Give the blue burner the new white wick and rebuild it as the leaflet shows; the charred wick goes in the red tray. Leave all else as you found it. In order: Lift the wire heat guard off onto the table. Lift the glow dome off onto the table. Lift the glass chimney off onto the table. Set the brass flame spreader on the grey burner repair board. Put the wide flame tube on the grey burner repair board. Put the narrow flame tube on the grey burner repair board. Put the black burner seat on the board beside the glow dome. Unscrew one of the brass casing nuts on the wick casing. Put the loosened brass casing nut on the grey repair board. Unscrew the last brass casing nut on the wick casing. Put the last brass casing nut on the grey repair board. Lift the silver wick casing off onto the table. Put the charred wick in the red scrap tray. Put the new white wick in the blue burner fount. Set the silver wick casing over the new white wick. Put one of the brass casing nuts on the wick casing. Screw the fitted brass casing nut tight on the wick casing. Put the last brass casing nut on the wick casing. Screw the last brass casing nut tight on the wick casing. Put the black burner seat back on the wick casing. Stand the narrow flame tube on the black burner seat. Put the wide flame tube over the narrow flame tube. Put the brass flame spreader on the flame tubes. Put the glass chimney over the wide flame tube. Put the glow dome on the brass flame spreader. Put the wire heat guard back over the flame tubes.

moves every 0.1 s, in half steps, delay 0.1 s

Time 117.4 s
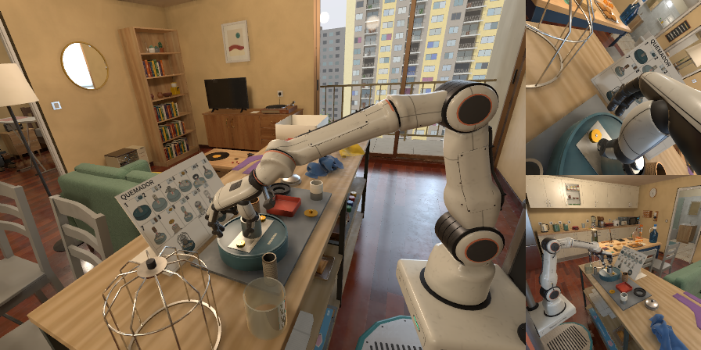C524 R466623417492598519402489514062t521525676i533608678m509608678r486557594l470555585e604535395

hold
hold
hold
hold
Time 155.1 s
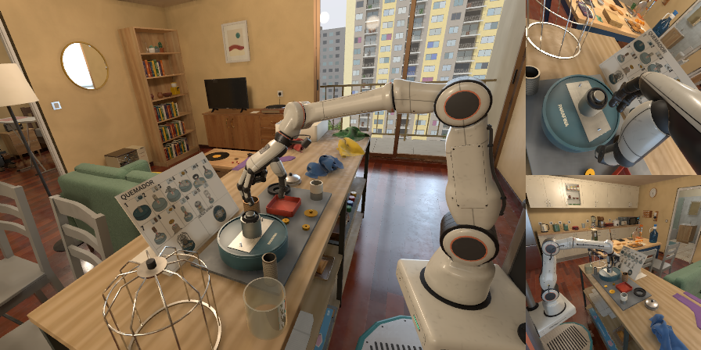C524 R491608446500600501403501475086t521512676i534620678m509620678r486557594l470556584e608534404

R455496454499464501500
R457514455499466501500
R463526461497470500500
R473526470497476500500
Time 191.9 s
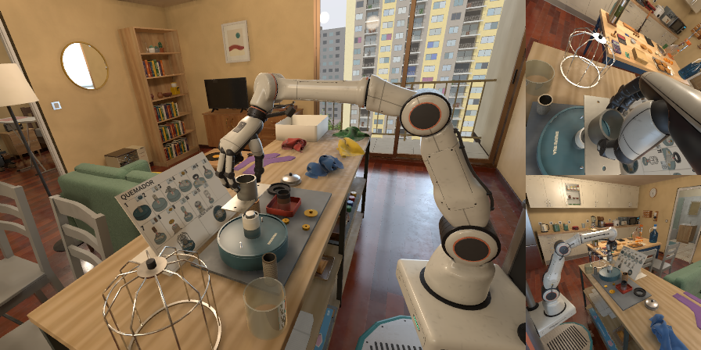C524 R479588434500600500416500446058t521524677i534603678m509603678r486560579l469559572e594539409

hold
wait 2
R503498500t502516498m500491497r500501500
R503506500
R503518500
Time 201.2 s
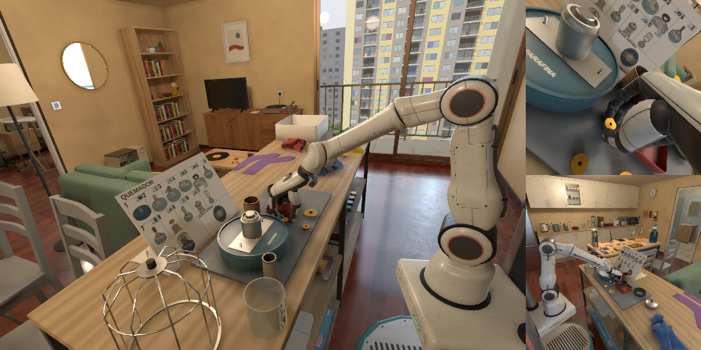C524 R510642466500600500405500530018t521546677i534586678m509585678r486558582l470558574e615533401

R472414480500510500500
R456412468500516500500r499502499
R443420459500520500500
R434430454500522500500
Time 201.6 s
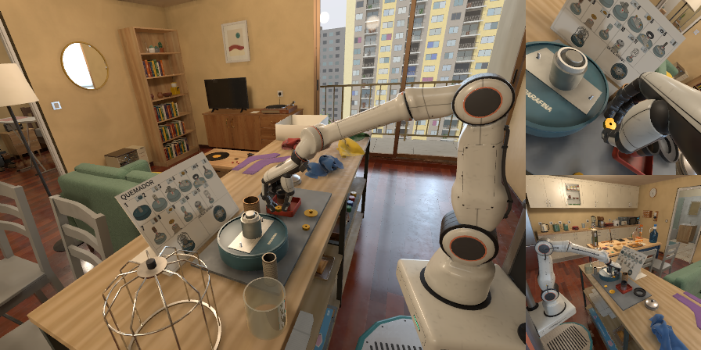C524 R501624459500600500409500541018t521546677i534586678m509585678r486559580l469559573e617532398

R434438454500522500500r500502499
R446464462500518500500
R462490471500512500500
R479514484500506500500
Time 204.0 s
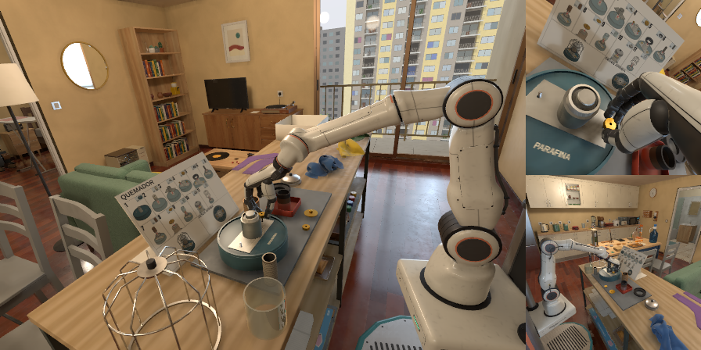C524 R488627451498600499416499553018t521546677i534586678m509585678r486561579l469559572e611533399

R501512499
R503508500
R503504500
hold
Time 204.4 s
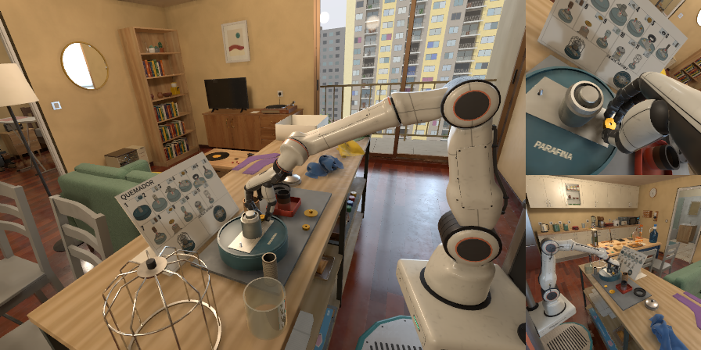C524 R488630451498600499415499553018t522546677i534586678m509585678r486561579l469559572e610534399

hold
Rt501506498i499496499m500497499
Rt500499500i500499500m500499500
Ri500501500m500501500
R503498500t500499500i500502500m500502500
R503498500500498500500t500498500i500502500m500503500
R500498500501496501500t500497500i500502500m500503500
R496496502503494503500t500492500i499508500m500508500r500498505l500498504
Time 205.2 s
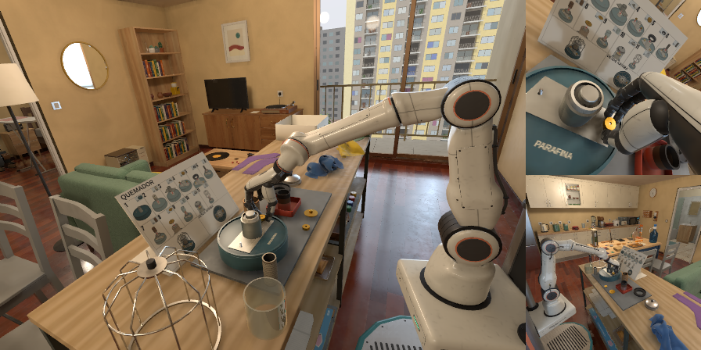C524 R488630451498600499415499553024t522543677i534589678m509588678r486561579l469559572e610533399

R496494502506494503500t500488500i499513500m500513500
R494494503506492503500t500485500i500515500m500516500r500498509l501497505
R494496500506490503500t500489500i500511500m500512500r500498507l501499506
R493496502506490503500r499500505l501499505
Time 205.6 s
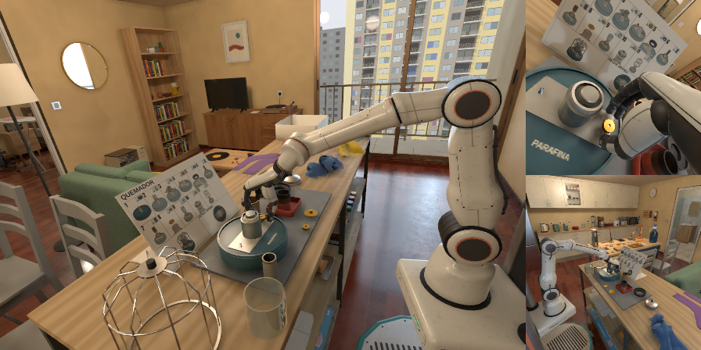C524 R487629451497600503412496548055t521529677i534605679m509605678r486558588l469556578e610533399

R493494502506490505500r500500503l501500505
R494494503506490505500t500499500r500500503
R497494503506492503500l500500502
R496496502503492503500l500500501
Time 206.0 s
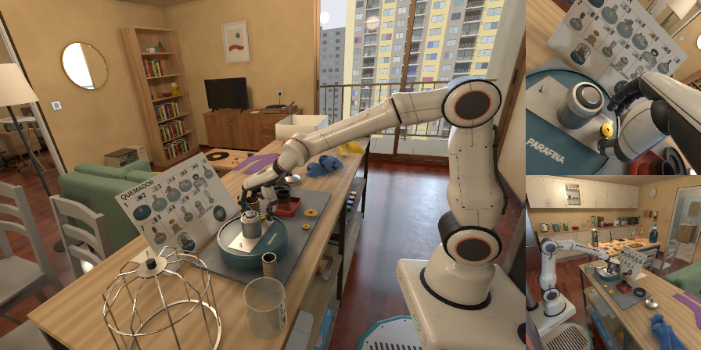C524 R485628452494600507409492541062t521525677i534608679m509608678r486558592l470556584e611533399

R497498500503494503500r500499501
hold
hold
hold
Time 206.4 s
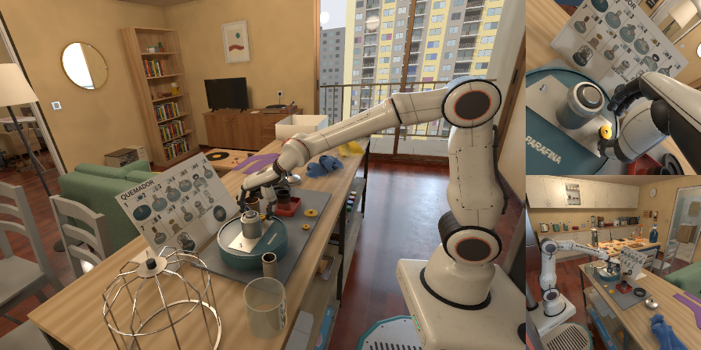C524 R484628452493599509408490537062t521525677i534608679m509608678r486557594l470555584e611533399

R475498488
R451498483
R439498502
R443498530t501507499
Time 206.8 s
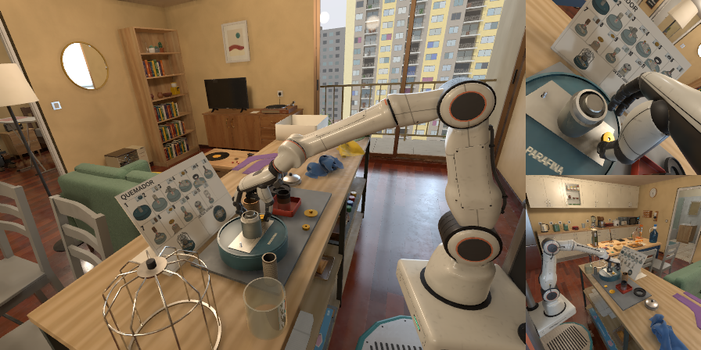C524 R478628450493599508408490538069t522518677i534608679m509608678r486557594l470555584e604535401

R471498550t496510499
R510498555t493507499
R546496533t497502500
R564496501t500499500
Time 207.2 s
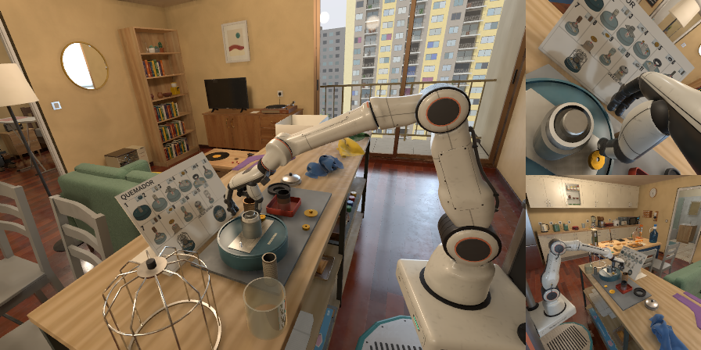C524 R475628460493599509408490538060t521527676i534608679m509608678r486557594l470555585e602536404

R554498468t501498500
R530500449500500500500t502496501
R490502451t503497501
R456500465t504499501
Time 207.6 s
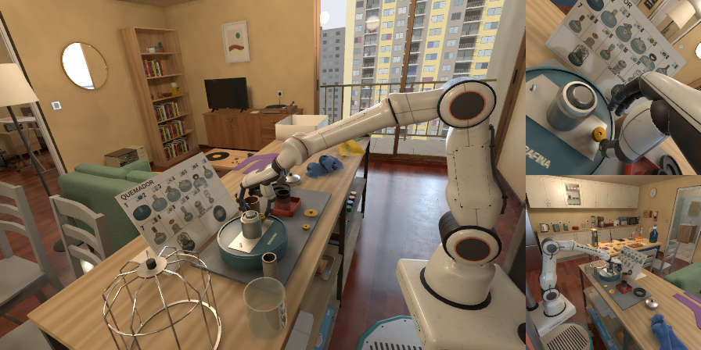C524 R484628454492599509408489537062t518525676i534608679m509608678r486557594l470555585e610534400

R441500500t503502500
R442498531
R470500551t498509499
R507500555t494508499
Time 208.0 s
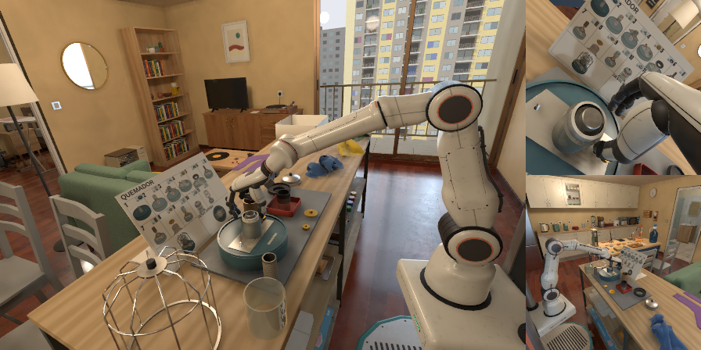C524 R472628454493599509408490538064t528523677i534608679m509608678r486557594l470555585e600536403

R546498533t493504499
R564496501
R554498468t499496500
R529500450t501495501
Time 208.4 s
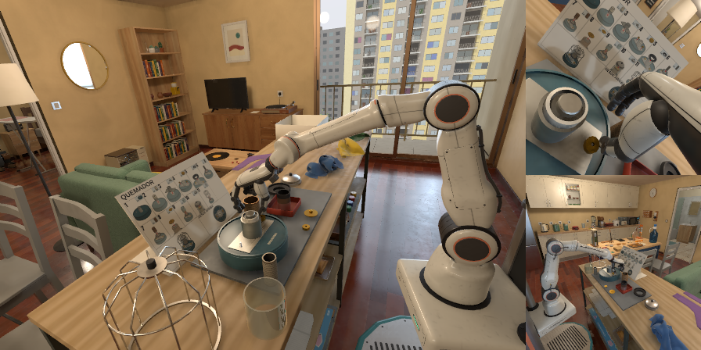C524 R480628459492599509408489537057t520530676i534608679m509608678r486557594l470555585e606535402

R488502451t504494501
R454500467
R441502500t503501500
R442500531t503506500
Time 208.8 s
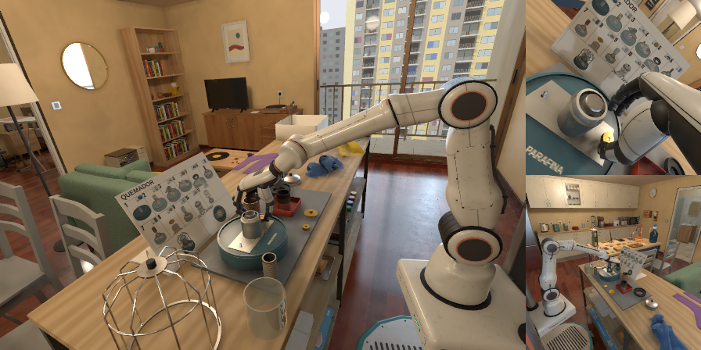C524 R480628450492599509408489537069t520518677i534608679m509608678r486557594l470555585e607534400

R470498551t498510500
R507498555t494509500
R546498533t493503500
R562498503t497500500
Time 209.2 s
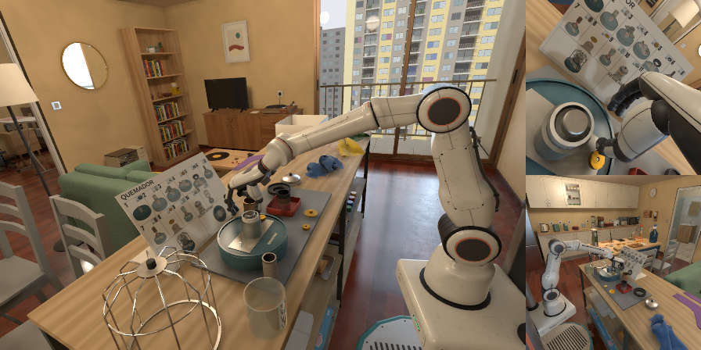C524 R473628458493599508408490538061t523526677i534608679m509608678r486557594l470555585e600536404

R552498469t499497500
R530500449t502494500
R489500450t503496500
R456500465t505498500
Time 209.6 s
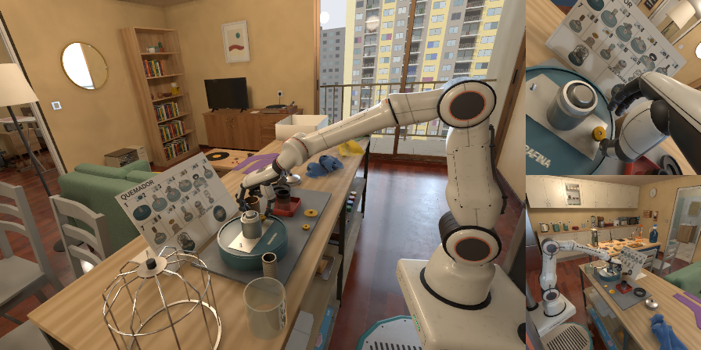C524 R484628453491599509408489537063t519524676i534608679m509608678r486557594l470555585e610534399

R439502502
R439498531t503505500
R470498551t498509500
R507498555t493508500
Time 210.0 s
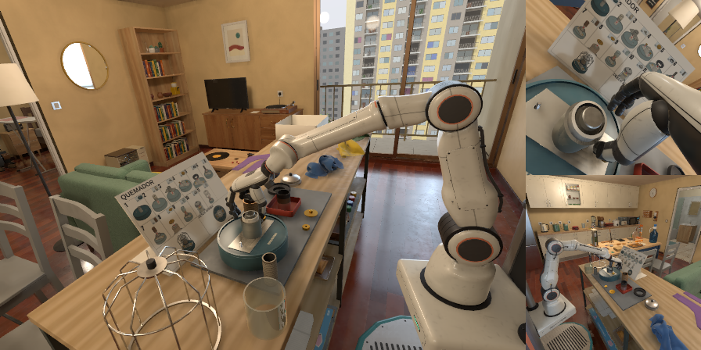C524 R472628454493599508408490538065t529522677i534608679m509608678r486557594l470555585e600536403

R546498533t492503500
R562498500
R552498469t499498500
R530502449t502495500
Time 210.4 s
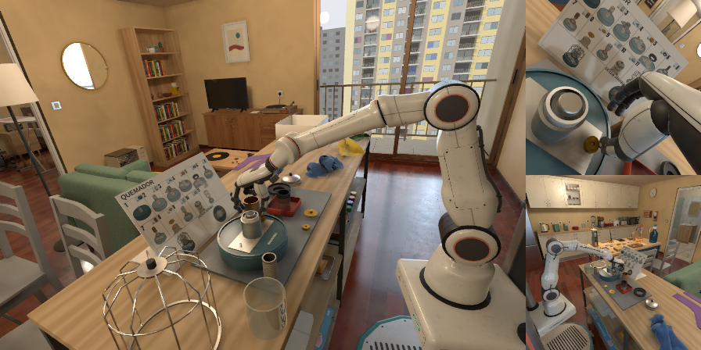C524 R482628458492599509408489537058t519529676i534608679m509608678r486557594l470555585e608534401

R488500451t503496500
R454500467t504498500
R438500500t503501500
R441498530t503506500
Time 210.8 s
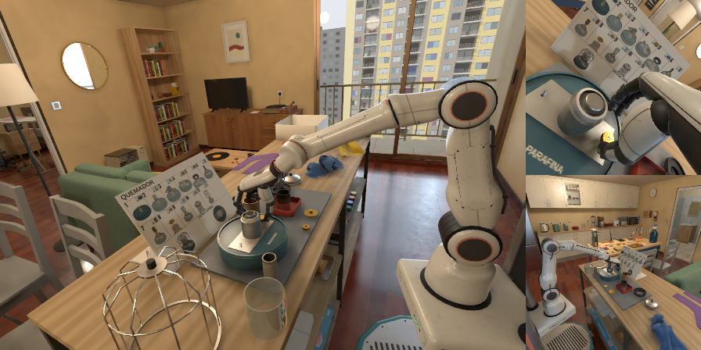C524 R478628450492599509408490538070t522517677i534608679m509608678r486557594l470555585e605535401

R470498551t498511500
R507498555t493509499
R546498533t492504499
R562498503
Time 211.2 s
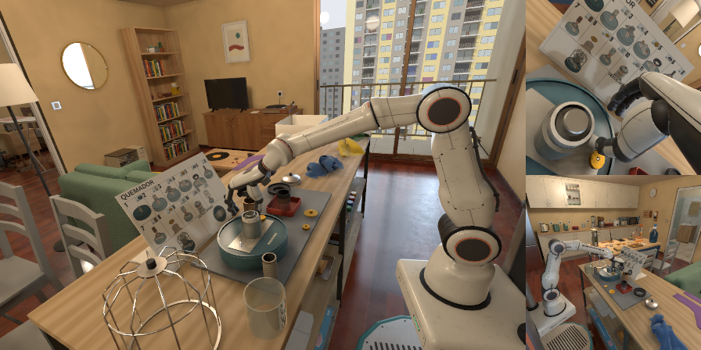C524 R475628459493599508408490538060t522527676i534608679m509608678r486557594l470555585e603536404

R552498469t499497501
R529500450t501495501
R489500450t503495501
R456500465t504498500
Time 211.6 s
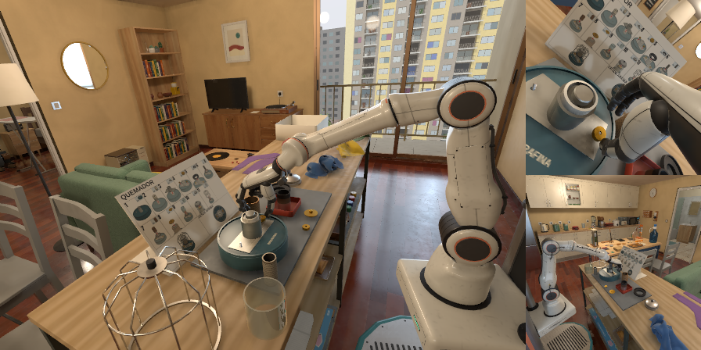C524 R484628453491599509408489537062t519525677i534608679m509608678r486557594l470555585e610534399

R438500500t503500500
R439500531t503505500
R470500551t498510500
R507498555t494509499
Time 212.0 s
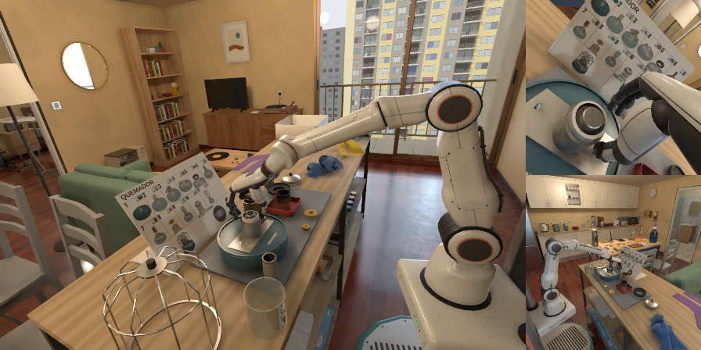C524 R472629454493599508408490538066t529521677i534608679m509608678r486557594l470555585e600536403

R544496535t492504499
R562498503t497500500
R554498468t499497501
R534500450t501494501
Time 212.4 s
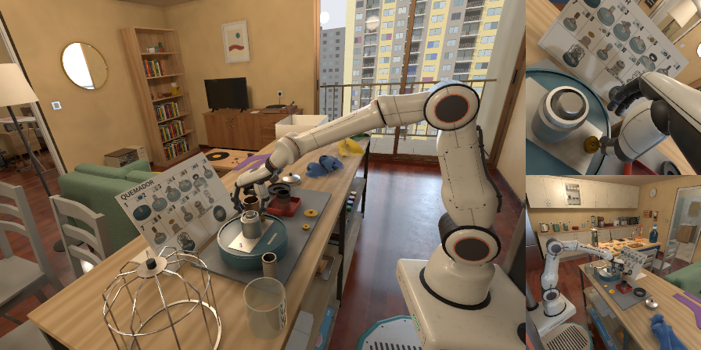C524 R482628459492599509408489538057t519530676i534608679m509608678r486557594l470555585e608534401

R515500462t503496500
Rt503498500
Rt501500500
R500498500
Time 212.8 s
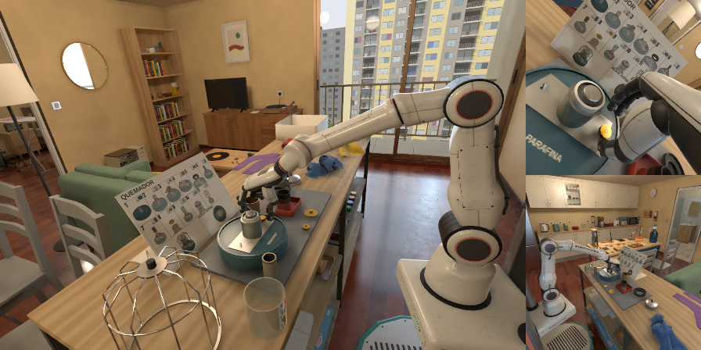C524 R485628452492599509408489537063t521524677i534608679m509608678r486557594l470555585e611533399

hold
hold
R474498487
R450498481
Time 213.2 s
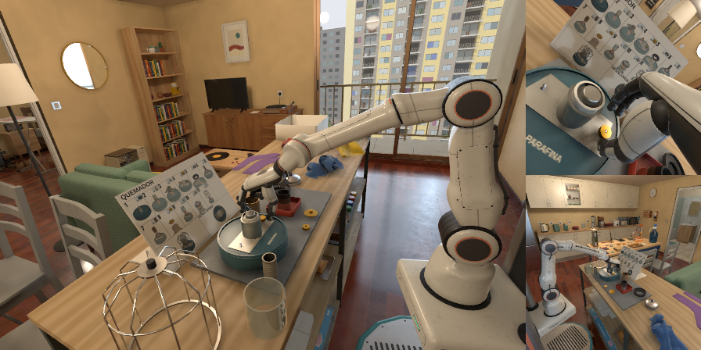C524 R483628451492599509408489538064t521523677i534608679m509608678r486557594l470555585e610534399

R438500500
R444498533t500506500
R473500551t496508499
R510500555t494506499
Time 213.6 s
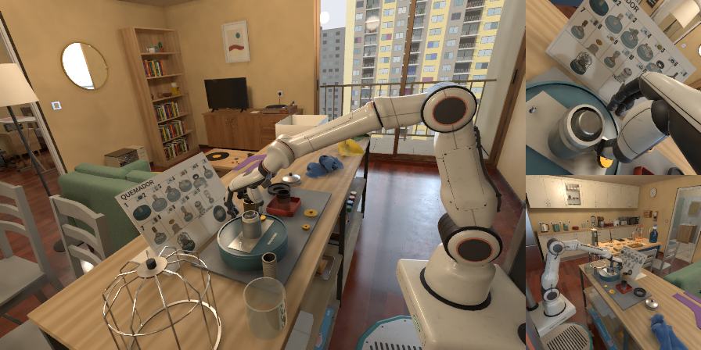C524 R472629456493599509408491538062t523525677i534608679m509608678r486557594l470555585e600537404

R545498530t498501500
R564496501t500498500
R555496469
R530500449t502495500
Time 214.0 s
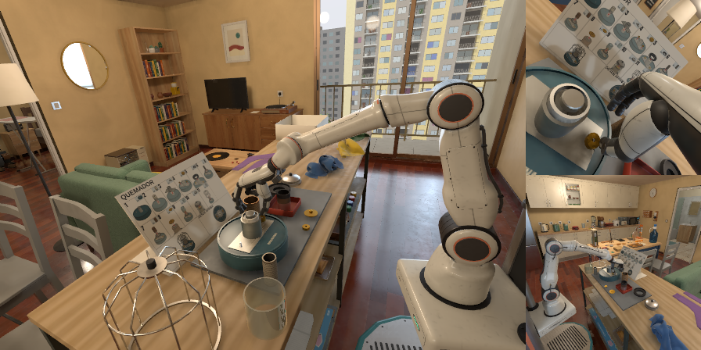C524 R483628457491599509408489537060t518527676i534608679m509608678r486557594l470555585e608534401

R490502448t504496501
R457502467
R441500500t503501500
R442500531t502505500
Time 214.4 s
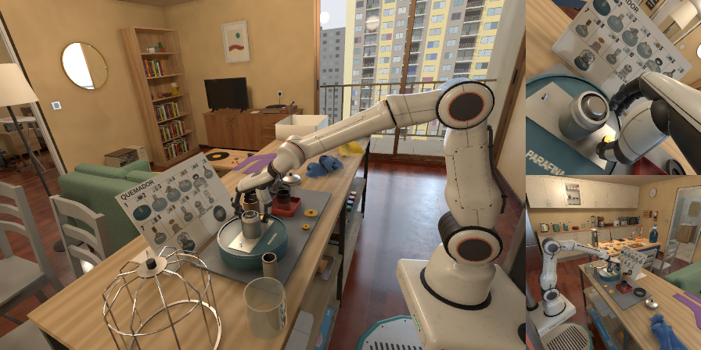C524 R478629450492599509408490538069t522518677i534608679m509608678r486557594l470555585e607534400

R470498551t498509499
R507498555t494508499
R544498532t493503500
R564498501t497500500
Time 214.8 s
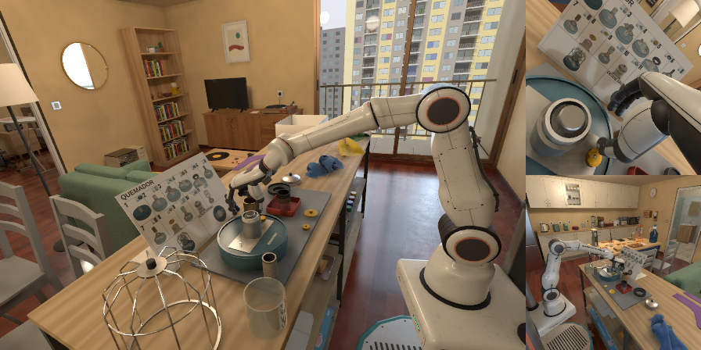C524 R476629460493599508408490538059t522528676i534608679m509608678r486557594l470555585e602536404

R554498468t499497500
R536500451t502493501
R515500462
R505500483t504498500
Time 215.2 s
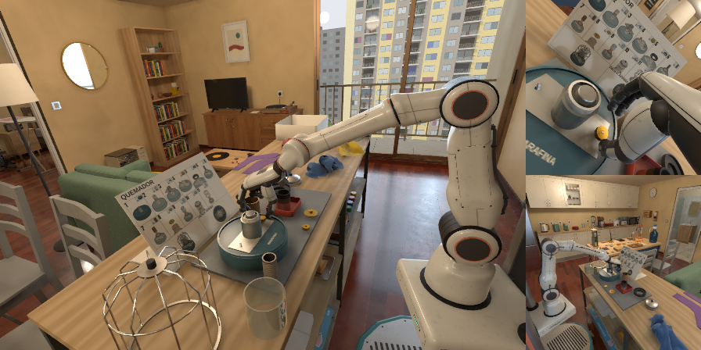C524 R484628453491599509408489537063t520524677i534608679m509608678r486557594l470555585e610534400

Rt501500500
Rt500501500
hold
hold
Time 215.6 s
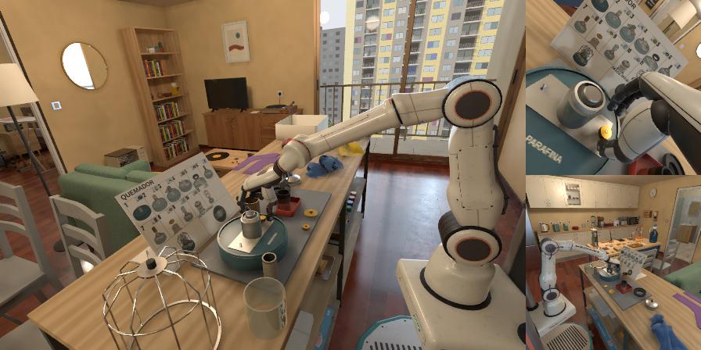C524 R484629452492599509408489537063t522524677i534608679m509608678r486557594l470555585e611533399

R475498488
R450498481
R439500502
R444498533t500506499
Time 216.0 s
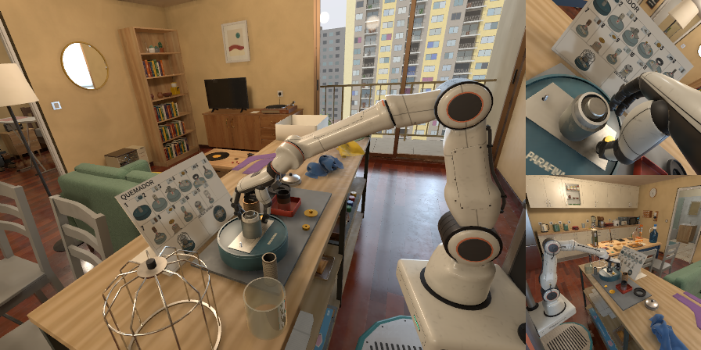C524 R476629450493599508408490538068t525519677i534608679m509608678r486557594l470555585e604535401

R473498551t496508499
R506498556t493506499
R513498542t498501500
R510496525t500499500
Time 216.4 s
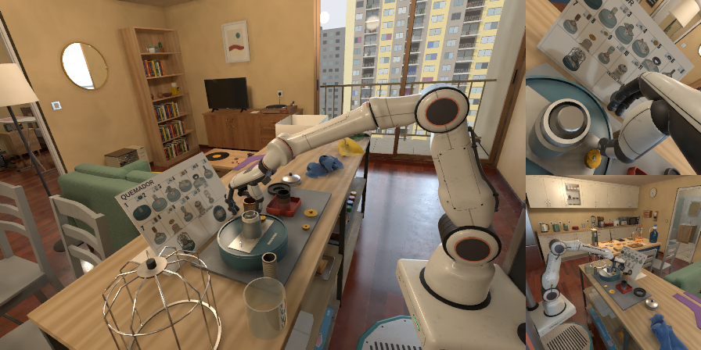C524 R474629461493599508408490538060t520527676i534608679m509608678r486557594l470555585e600537405

R537498509
R569498495t501498500
R560496460
R529498435
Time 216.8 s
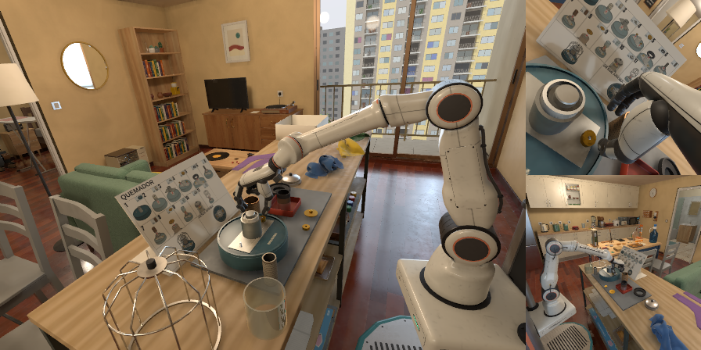C524 R484628459491599509408489538062t521525676i534608679m509608678r486557594l470555585e608534401

R509500449
hold
hold
hold
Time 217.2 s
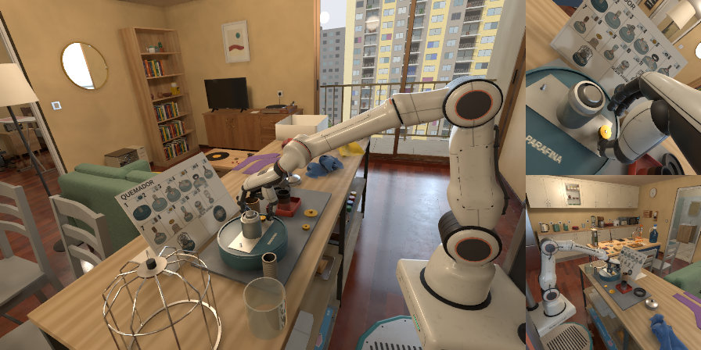C524 R484629452492599509408489537063t521524676i534608679m509608678r486557594l470555585e611533399

hold
hold
R501498499
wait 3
R501500499499494499500t500505500i500494499m500494500
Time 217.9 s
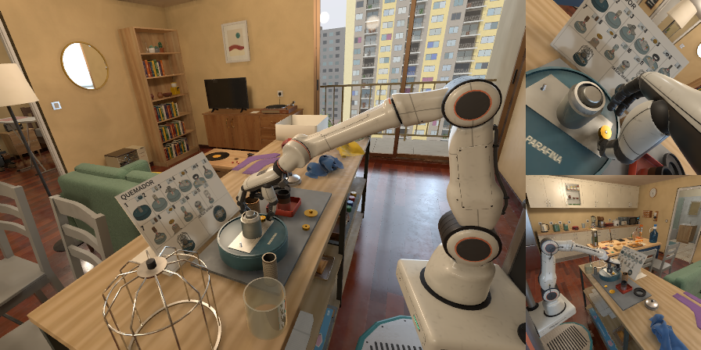C524 R484628452492599509408490537063t521524676i534608679m509608678r486557594l470555585e611533399

R504500498497488497500t500511500m500489500
R507500501496482499500i500494500m500495500
R507498501494476497500t500498500i500496500m500495500
R507498501493472496500t499495500i500496500
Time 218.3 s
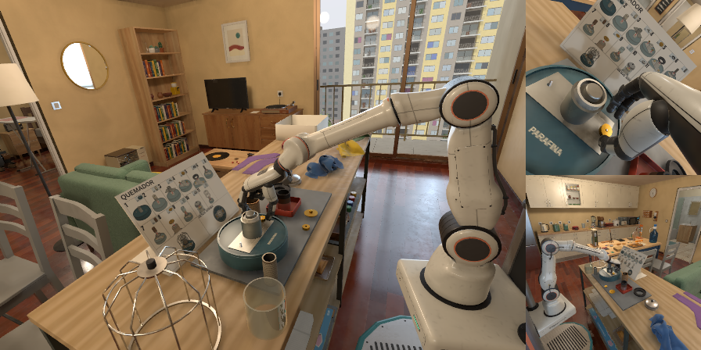C524 R485629452493600505404492525047t522532676i534601678m509600678r486557594l470555585e610534401

R506498500491470495500t500501500i500499500m500499500
R507498501491468495500t500508499i500499500m499499499r500501498l500500498
R506498500491468495500t500502500i500499500m500499500r500501500l501500500
R507496498491472495500t500503500i500498500l500500501
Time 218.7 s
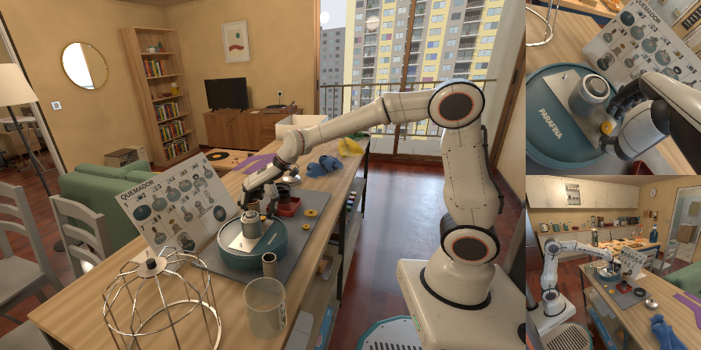C524 R487629451497600499400497502043t522534676i534599678m509597677r486558593l470556584e606535405

R507498498493474496500t500503500m500499500r500499500l501500500
R506498500496480496500t500501500m499500500r500499500l500500501
R504500501496488496500t500501500i500499500m500499500l501500500
R503498500t500505499i500497499m500497499r500501498l500500498
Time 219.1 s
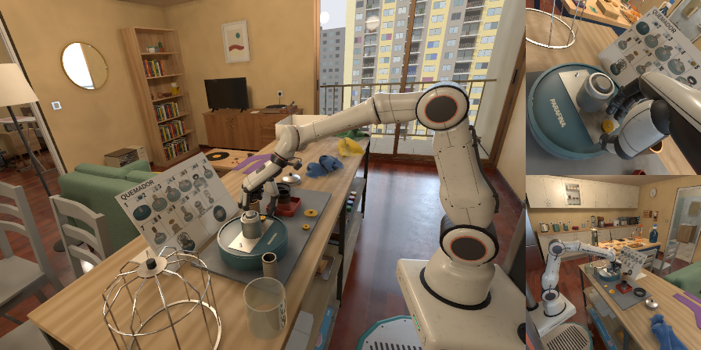C524 R488628451500600495401500487041t522535676i534597678m509597678r486557594l470555585e602537408

Rt500501500i500499500m500499500r500501500l500500499
R501498499500500500500i500501500m500502500r500500501l500500501
Ri500502501
Rt500501500i500499500m500498500
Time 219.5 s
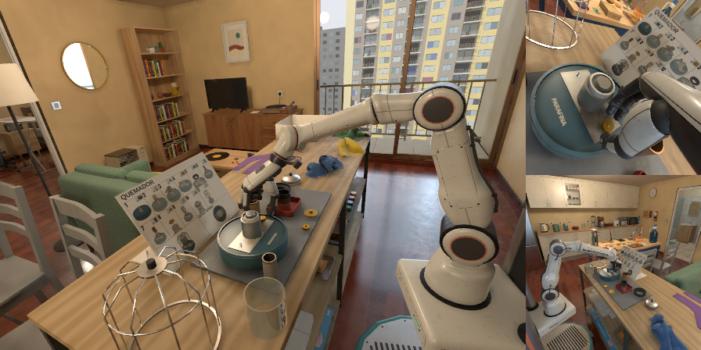C524 R488629451501600495401500487039t522536676i534597678m509597678r486557594l470555585e602537409

R501502499t500504500i500496500m500496500
R501504499i500495500m500496500
R501506499t500503500i500496500m500496500
R500506500t500503500i500495500m500496500
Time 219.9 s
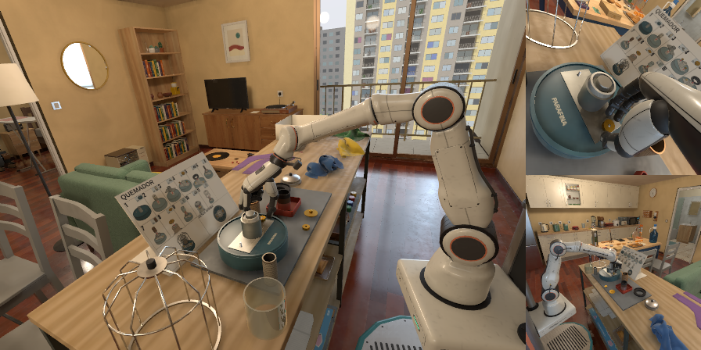C524 R488629451501600495401500487031t522540676i534592678m509593678r486557594l470555585e602537409

Ri500495500m500496500
R503500500t499503500i500495500m500496500
Rt499498500i500495500m500496500
Ri500495500m500496500
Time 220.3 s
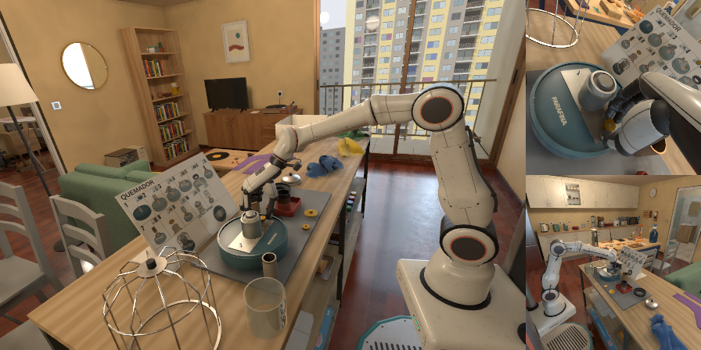C524 R487630451501600495401500487023t521542676i534585678m509587678r486557594l470555585e601537409

Ri500495500m500496500
Ri500500499m500499500
Rt501505499i499498499m500499499r500500499l500500499
Rt501510498i499496498m500497498r500500496l501500496
Rt501512498i499493499m500495498
Ri499494498r500500496l501501496
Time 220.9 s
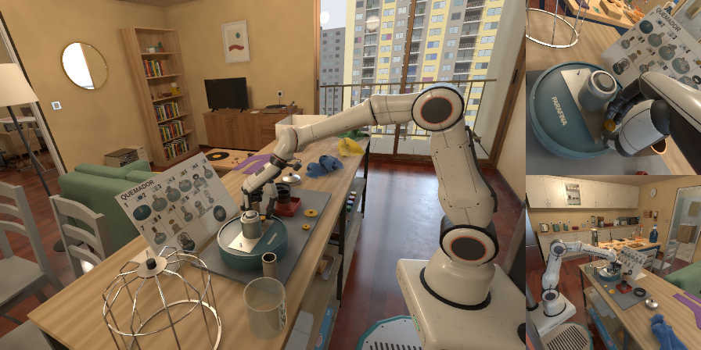C524 R487630451501600495401500487019t522544676i534583678m509585677r486557591l470556582e601537409

Rt501510498i499493498m500495498r500500496l501501496
Ri499493498m500494498r500500496
R501498499500502500500r499501496l500501497
R503498500500520500500r499501496l500501497
